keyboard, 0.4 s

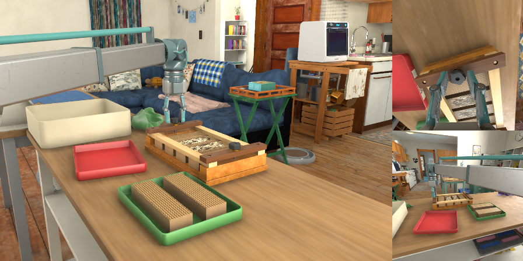R -73 277 1144, 0 100 0, 95 0 31, 40. Camera 1179, 0 27 96, 100 0 0

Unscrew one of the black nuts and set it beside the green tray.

> e17 x12
